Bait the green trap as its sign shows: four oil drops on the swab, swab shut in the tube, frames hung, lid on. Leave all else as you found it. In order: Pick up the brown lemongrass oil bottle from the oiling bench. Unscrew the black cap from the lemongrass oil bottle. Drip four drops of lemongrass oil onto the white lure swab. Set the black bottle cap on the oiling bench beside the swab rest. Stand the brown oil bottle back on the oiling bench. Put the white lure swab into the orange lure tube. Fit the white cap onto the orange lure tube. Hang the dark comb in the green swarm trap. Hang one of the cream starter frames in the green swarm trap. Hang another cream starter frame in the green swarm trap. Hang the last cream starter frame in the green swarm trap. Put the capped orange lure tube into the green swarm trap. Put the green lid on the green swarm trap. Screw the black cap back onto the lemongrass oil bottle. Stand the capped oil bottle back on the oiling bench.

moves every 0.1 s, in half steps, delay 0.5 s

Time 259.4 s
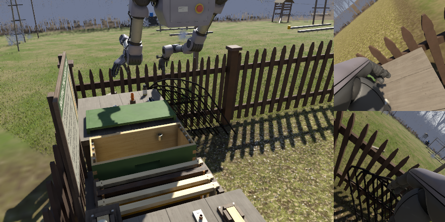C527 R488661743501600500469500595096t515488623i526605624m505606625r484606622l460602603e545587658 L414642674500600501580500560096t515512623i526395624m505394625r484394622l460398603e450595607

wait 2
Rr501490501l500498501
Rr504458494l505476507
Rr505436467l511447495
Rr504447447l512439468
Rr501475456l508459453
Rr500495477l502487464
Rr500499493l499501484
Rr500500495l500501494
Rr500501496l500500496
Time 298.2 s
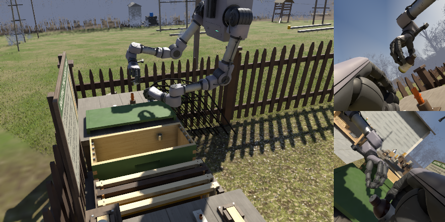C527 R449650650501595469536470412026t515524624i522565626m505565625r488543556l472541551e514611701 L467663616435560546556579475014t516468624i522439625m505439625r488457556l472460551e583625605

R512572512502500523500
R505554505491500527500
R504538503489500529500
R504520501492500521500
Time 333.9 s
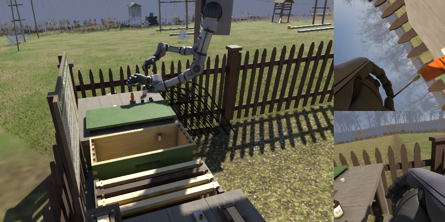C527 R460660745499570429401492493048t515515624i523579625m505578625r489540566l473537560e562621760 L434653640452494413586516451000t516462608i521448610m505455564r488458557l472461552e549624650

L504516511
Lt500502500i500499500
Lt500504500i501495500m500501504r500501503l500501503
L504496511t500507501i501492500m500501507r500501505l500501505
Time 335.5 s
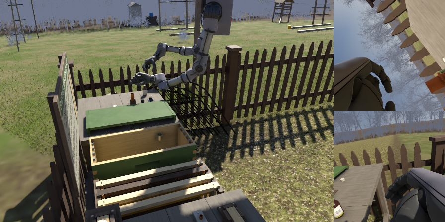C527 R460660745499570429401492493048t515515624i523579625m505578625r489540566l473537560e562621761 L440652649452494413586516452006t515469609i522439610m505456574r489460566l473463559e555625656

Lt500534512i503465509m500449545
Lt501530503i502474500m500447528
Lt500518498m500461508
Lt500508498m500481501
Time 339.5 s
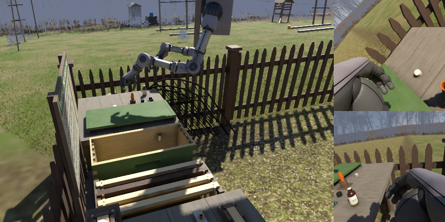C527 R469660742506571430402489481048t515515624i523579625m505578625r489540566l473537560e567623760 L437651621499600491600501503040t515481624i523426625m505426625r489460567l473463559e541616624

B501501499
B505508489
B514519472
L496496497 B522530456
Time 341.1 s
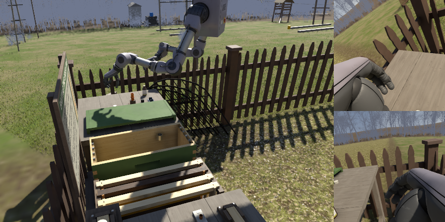C527 R460660749493571430401489499048t515515624i523579625m505578625r489540566l473537560e560623749 L407651634500600500598500480040t515481624i523426625m505426625r489460567l473463559e510613614

L502564502
L500574502
L500580502
L500576502
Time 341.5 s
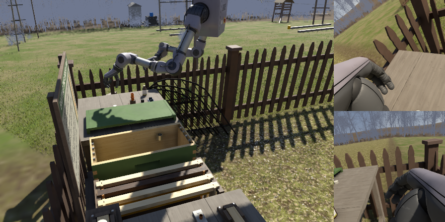C527 R460660749493571430401489499048t515515624i523579625m505578625r489540566l473537560e560623749 L406652634500600500598500480040t515481624i523426625m505426625r489460567l473463559e510613614

L500564502
L500546500
L500524500
hold
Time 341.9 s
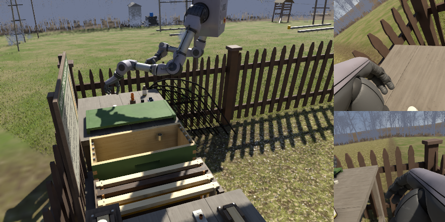C527 R460660749493571430401489499048t515515624i523579625m505578625r489540566l473537560e560623749 L407667634501600500598500480040t515481624i523426625m505426625r489460567l473463559e510615620

hold
hold
hold
L500518500t500498500
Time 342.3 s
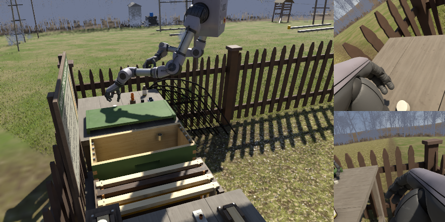C527 R460660749493571430401489499048t515515624i523579625m505578625r489540566l473537560e560623749 L407678634500600500598500480040t515481624i523426625m505426625r489460567l473463559e510616624

L500536500t500493499i500502500m500503500r500500498
L502540502t500498500i500500501m500501500r500500499
L500534502500500502500t500492499i500504500m500504499r500500499l500500499
L500528500t500501500i500501500m500501500r500500501l500500501
L500520498t500498501i500504500m500504501
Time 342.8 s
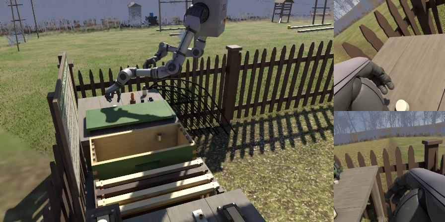C527 R460660749493571430401489499048t515515624i523579625m505578625r489540566l473537560e560623749 L406679634500600500598500480040t515481624i523426625m505426625r489460567l473463559e510617624

L500510498t500499501i500505500m500503501l500500501
Lm500504500
Lt500495500i499505500m500506500
Lt500495500i500505500
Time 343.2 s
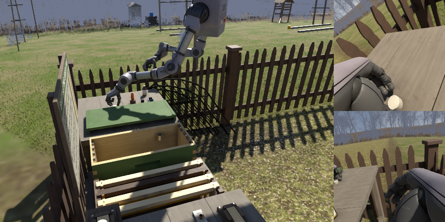C527 R460660749493571430401489499048t515515624i523579625m505578625r489540566l473537560e560623749 L406687635500600500598500480031t515475624i523428625m505429624r489460565l473463559e508617628

Li500505500m500505500
Lt499500500i499506500m500506500
Lt501486496i499506498m500507497r500500499l500500499
Lt503471489i499512495m500512494r500500497l500500497
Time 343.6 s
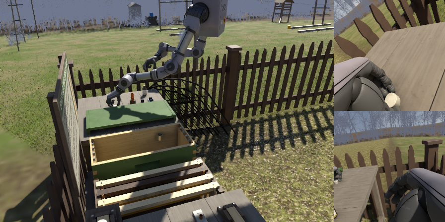C527 R460660749493571430401489499048t515515624i523579625m505578625r489540566l473537560e560623749 L406688634499600500598501480025t515473625i522433625m505433625r489460566l473463560e508617628

Lt505460481i499517493m500516491
L500498500i499518493r500500497
L500480500i498520493m500518492r500500497l500500498
L502458500t505465483i498521492m500518491l500500498
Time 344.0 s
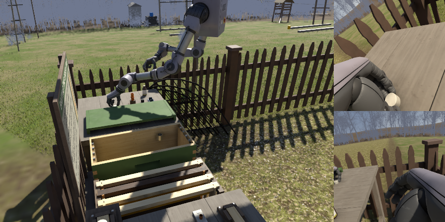C527 R460660749493571430401489499048t515515624i523579625m505578625r489540566l473537560e560623749 L406688634499600500598501480020t515473625i522438626m505438626r489460566l473463560e508617628

L517436505505500507500r500500497l500500498
L537424511509502516500r500500497l500500498
L562428517509502520500
L575436523507502517500r500499497l500499498
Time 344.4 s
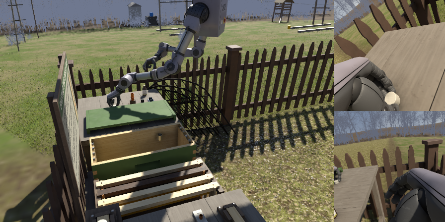C527 R460660749493571430401489499048t515515624i523579625m505578625r489540566l473537560e560623749 L407687634499600500598501480016t515468624i522436625m505437625r489460562l473463557e508617627

L584442529508502514500
L586448529506502511500
L585456527503500509500r500499499l500499498
L577468524499498508500
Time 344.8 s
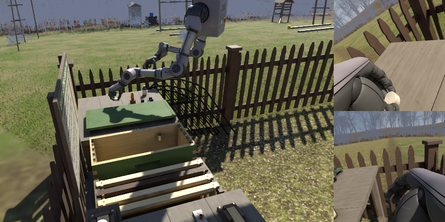C527 R460660749493571430401489499048t515515624i523579625m505578625r489540566l473537560e560623749 L416670637488599505597512479016t515468624i522436626m505437625r489460559l473462554e522618617

L552494515497498508500
L527518507497498508500
hold
L500506500
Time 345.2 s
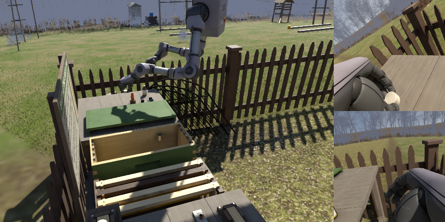C527 R460660749493571430401489499048t515515624i523579625m505578625r489540566l473537560e560623749 L431660642481598507596520479016t515468624i522436626m505437625r488459557l473461552e541618608

hold
hold
L483500495497498491500
L466498488495498483500
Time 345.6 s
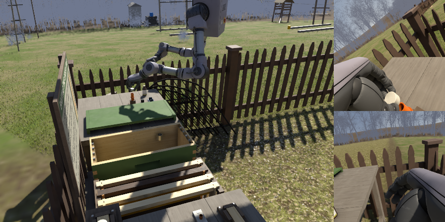C527 R460660749493571430401489499048t515515624i523579625m505578625r489540566l473537560e560623749 L439661644476597505595525480016t515468624i522436626m505437625r488458556l472461551e550619611

L450494485496498479500
L450496483496500475500
L456496484496500477500
L462496487495500481500
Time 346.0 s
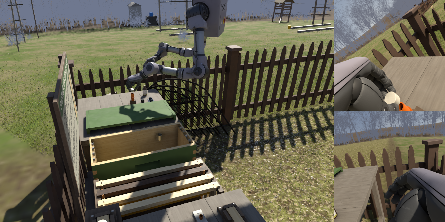C527 R461660749493571430401489499048t515515624i523579625m505578625r489540566l473537560e560623749 L438661644478598504596522481016t515468624i522436626m505437625r488458556l472461551e548619611

L477498492498500487500
hold
hold
L502500500
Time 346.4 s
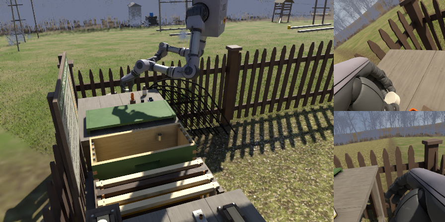C527 R460660749493571430401489499048t515515624i523579625m505578625r489540566l473537560e560623749 L428660640495600501598505481016t515468624i522436626m505437625r488458556l472461551e532618611

L504500503500500502500
L519502507500500510500
L536504512503500519500
L550506517504500523500
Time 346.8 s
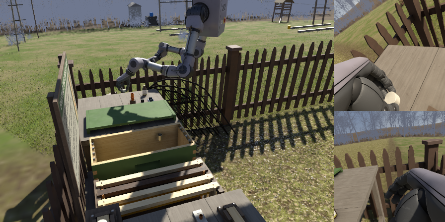C527 R460660749493571430401489499048t515515624i523579625m505578625r489540566l473537560e560623749 L425660639501600500598499481016t515468624i522436626m505437625r488458556l472461551e527618612

L552504517506500525500
L546502516506502523500
L536502512505502519500
L519502507
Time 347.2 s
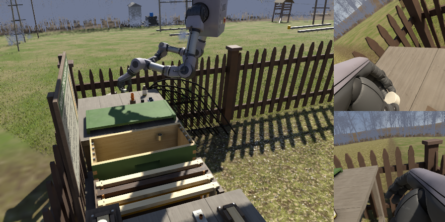C527 R460660749493571430401489499048t515515624i523579625m505578625r489540566l473537560e560623749 L429660641493600501598507481016t515468624i522436626m505437625r488458556l472461551e534619611

hold
hold
hold
hold
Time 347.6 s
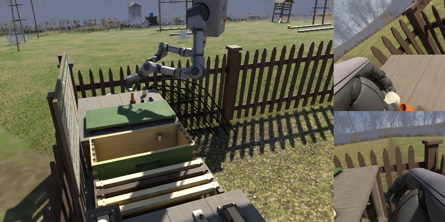C527 R460660749493571430401489499048t515515624i523579625m505578625r489540566l473537560e560623749 L439661644476597505595524481016t515468624i522436626m505437625r488458556l472461551e549619611

hold
L503512496502500502500
L505522495501500504500
L505522497501500504500
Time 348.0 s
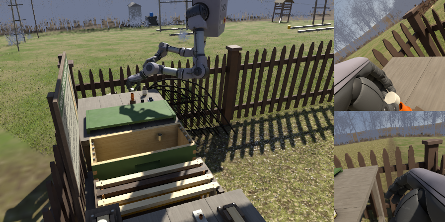C527 R460660749493571430401489499048t515515624i523579625m505578625r489540566l473537560e560623749 L439661644476597505595524481016t515468624i522436626m505437625r488458556l472461551e550619611

L502516500
L500510500
L500506500
L498504500t505466484i498522491r500499499l500499500
L496502501
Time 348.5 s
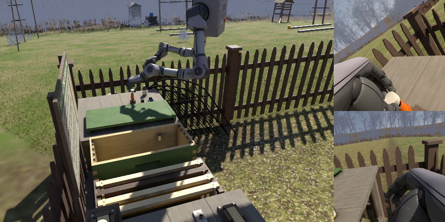C527 R460660749493571430401489499048t515515624i523579625m505578625r489540566l473537560e560623749 L439664643474596505595526481016t515468624i522436626m505437625r488458556l472461551e552619612

L494500501
L492500501498500498500
L490502500497500485500
L489502502495500473500
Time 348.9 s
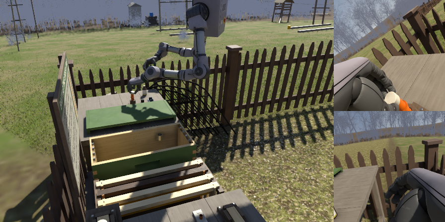C527 R460660749493571430401489499048t515515624i523579625m505578625r489540566l473537560e560623749 L439666644474596506594527481016t515468624i522436626m505437625r488458556l472461551e552619613

L491502503493500468500
L496504501495500471500
L500502502497500483500
hold
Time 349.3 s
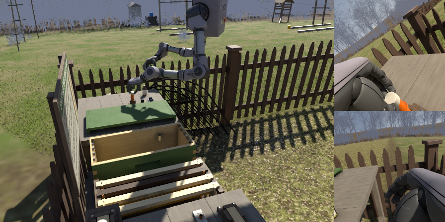C527 R460660749493571430401489499048t515515624i523579625m505578625r489540566l473537560e560623749 L438666644476597505595525481016t515468624i522436625m505438625r488457555l472460551e549620613

L502500500
hold
hold
L500504500t503473490i499517494m500514494
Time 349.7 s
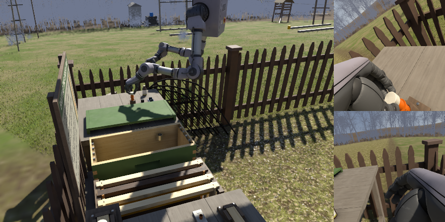C527 R460660749493571430401489499048t515515624i523579625m505578625r489540566l473537560e560623749 L437667644496600501598504480016t515468624i522436625m505438625r488457555l472460551e541621615

L500508500t501491497i500506498m500505498
Lt500501500i500499500m500499500
L500502500
Li500499500m500499500
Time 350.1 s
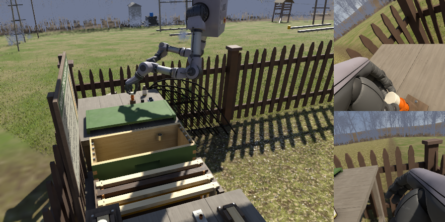C527 R460660749493571430401489499048t515515624i523579625m505578625r489540566l473537560e560623749 L438667644497600501598503480016t515468624i522436625m505438625r488457555l472460551e541621615

Lt500500499i500499500
Lt500502500i500497500m500498500
Lt500507500i501493500m500493500r500501503l500501502
Lt500509500i501492499m500490499r500503506l501502505
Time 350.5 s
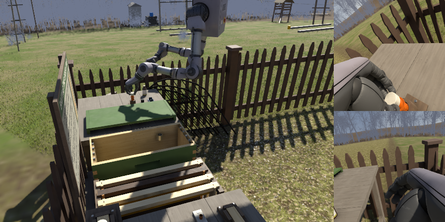C527 R460660749493571430401489499048t515515624i523579625m505578625r489540566l473537560e560623749 L438668644497600501598503480020t515471624i522435625m505436625r488457555l472460551e541621616

L500498500t500506501i500496500m500494500r500502508l501502506
L500492500t500502500m500499500r500502506l500501505
L500486500500500498500t500497500r500500505l500501504
L498484500498502489500t500493500i500504500m500505500
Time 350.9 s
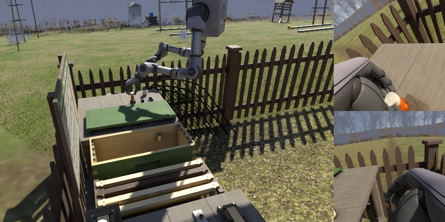C527 R460660749493571430401489499048t515515624i523579625m505578625r489540566l473537560e560623749 L438668644497600501598503480023t515472624i522433626m505434625r488457555l472460551e541621616

L494486501495502481500t500495500i499505500m500505500r500500502
L492486501496500479500t500496500i499505500m500505500
L494488501496500479500t500496500i500505500m500505500
L496492499496500487500i499506500m500505500
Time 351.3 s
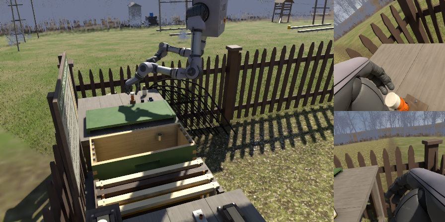C527 R460660749493571430401489499048t515515624i523579625m505578625r489540566l473537560e560623749 L438667644497600501598503480036t515479624i523427625m505427625r489460563l473462557e541621615

Lt500497500i499506500m500505500
Lt500496500i499506500m500505500
L502502500i499506500m500505500
Lt500496500i499506500m500505500
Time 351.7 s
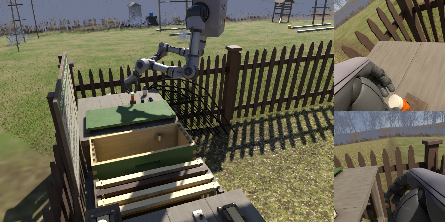C527 R460660749493571430401489499048t515515624i523579625m505578625r489540566l473537560e560623749 L437664644510600498597490480025t515473624i522433626m505433625r489460566l473463559e533621617

Lt500496500i499506500m500505500
Lt500496500i499506500m500505500
Lt500496500i499505500m500505500
Lt500496500i500504499m500505500
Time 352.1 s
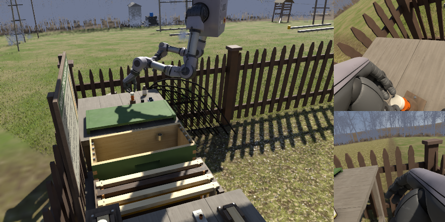C527 R460660749493571430401489499048t515515624i523579625m505578625r489540566l473537560e560623749 L437664644513599497597486480015t515469624i522440626m505439625r489460566l473463559e532621617

Lt500496500
L500504500t500495500
L500510500t500495500
L504516499t500495498i500503499m500503498
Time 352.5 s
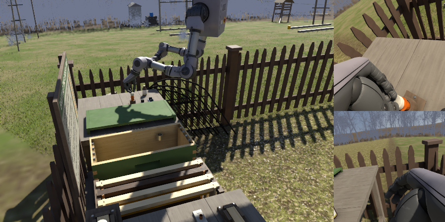C527 R460660749493571430401489499048t515515624i523579625m505578625r489540566l473537560e560623749 L437664644513599497597486480004t515464624i521446626m505445626r489460566l473463559e532621618

L509518495t501492497i500505499m500504498r500500497l500500497
L515524495t501496498i500502499m500502499
L519530495t501489497i500503499m500503499r500500497
L521534494t503475489i499510495m500509495r500500497l500499498
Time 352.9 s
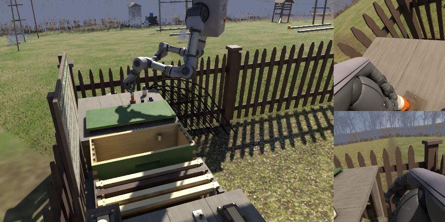C527 R460660749493571430401489499048t515515624i523579625m505578625r489540566l473537560e560623749 L437664644513599497597486480000t515460625i521448625m505449626r489460566l473463559e532621618

L526540492t506463479i499517491m500515490r500500497l500499498
L528544493t506462479m500515490l500500498
L530546491r500499497l500499498
L532546491t507465480l500499498
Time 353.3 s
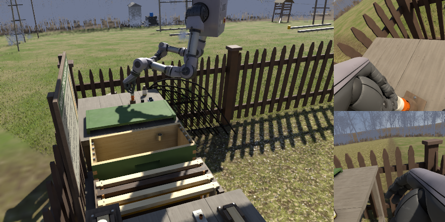C527 R460660749493571430401489499048t515515624i523579625m505578625r489540566l473537560e560623749 L437665644512599497597488480000t514461624i521452625m505451624r489460563l473463557e533621617

L530544491r500499497l500499498
L521532494r500499498l500499498
L515520497r500499498
L508504499r500499499
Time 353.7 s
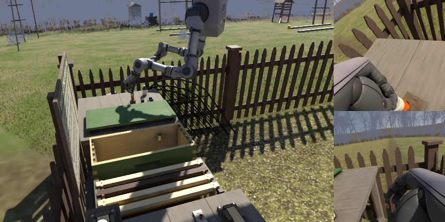C527 R459660749493571430401489499048t515515624i523579625m505578625r489540566l473537560e560623749 L437665644510599498597490479000t514458624i520452624m505454623r489460560l473462554e534621617

L502492500498500498500t506467482m500512492r500499499l500499499
L498490500502500513500t504478489i499508496m500504496r500500502l500500501
L500490500506500525500t502503499i501491500m500487501r500501505l500501504
L504498499505500519500t501521502i502479502m500477503r500502509l501502508
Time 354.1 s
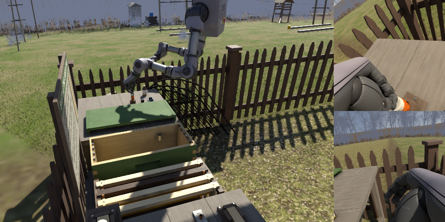C527 R459660749493571430401489499048t515515624i523579625m505578625r489540566l473537560e560623749 L437665644511599498597489480000t514457623i521452624m505454623r488458557l472461552e533621617

Lt501523502i502480501m500481502r500502507
L498500502500500502500t500518502m500485502r500501505
L500500500m500493500
hold
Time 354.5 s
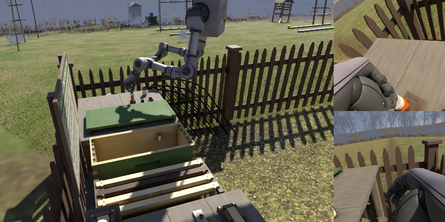C527 R460660749493571430401489499048t515515624i523579625m505578625r489540566l473537560e560623749 L437664644506600499598493480000t514457623i521450625m505452623r488458557l472460552e536621615

hold
hold
hold
hold
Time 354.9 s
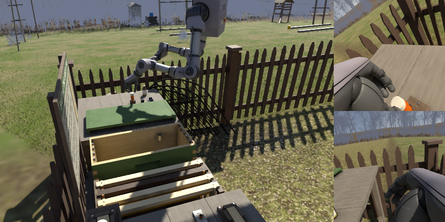C527 R460660749493571430401489499048t515515624i523579625m505578625r489540566l473537560e560623749 L437663644500600500598500480032t515477625i523429626m505431625r489460565l473462559e538620615

L500502500
L500514502
L502524502t500496500i500504500m500502500
L502524502t500493499i499507499m500505500
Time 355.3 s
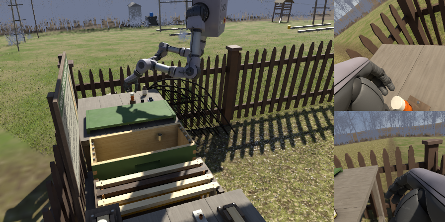C527 R460660749493571430401489499048t515515624i523579625m505578625r489540566l473537560e560623749 L437663644500600500598500480035t515478625i523428626m505428625r489460566l473462559e538620615

L502518500
L500510502t500494500i499506500m500505500
Li500504500m500505500
L500500500t500502500i500499500m500505500
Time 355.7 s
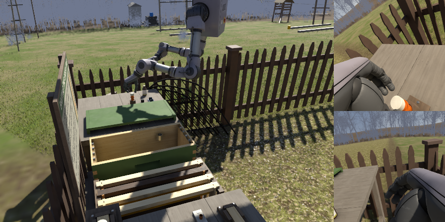C527 R460660749493571430401489499048t515515624i523579625m505578625r489540566l473537560e560623749 L437665644500600500598500480035t515478625i523428626m505428625r489460566l473462559e539621616

Lm500505500
Lt501485496i499508498m500505498r500500499l500500499
Lt503471490i499515496m500509495r500500497l500500497
Lt502478493i499511497m500506496
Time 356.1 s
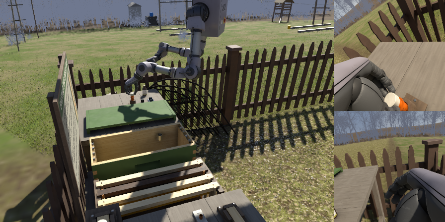C527 R460660749493571430401489499048t515515624i523579625m505578625r489540566l473537560e560623749 L437669644500600500598500480022t515471624i522435626m505434625r489460566l473462559e539621617

Lt502478493i499511497m500510496r500500497
L500496500t503476491i499513496m500512495r500500497l500500498
L500490500t503474490i499515495m500514494l500500498
L500484500t503473490r500500497l500500498
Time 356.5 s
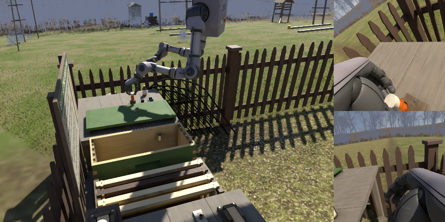C527 R460660749493571430401489499048t515515624i523579625m505578625r489540566l473537560e560623749 L437669644500600500598500480019t515471624i522437625m505436626r489460565l473462559e539621617

L500480500t503472489r500499497l500499498
L500486500i499515494l500499498
Lt504471488m500515493r500499497l500499498
Lt505470487i499516494r500499498l500499498
